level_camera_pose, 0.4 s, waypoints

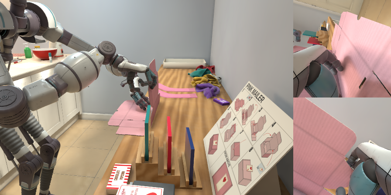R -11 303 1017, 29 96 -4, 94 -30 -14, 28, tips 24 26 135, 24 94 141, 9 55 92. L -6 453 1234, 66 74 -17, 20 5 98, 83, tips 21 -6 153, 29 -110 155, 6 -110 155. Base. Camera 476, 0 32 95, 100 1 0
R497576504529596496594470486028t500500500i500500500m500500500 L498613558566574483520505598083t500500500i500500500m500500500 B500500500

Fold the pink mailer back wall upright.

R497576504532595496594468485000t502523493i505474488m500499493 L499616559565574483519505598068t510496500i502503500
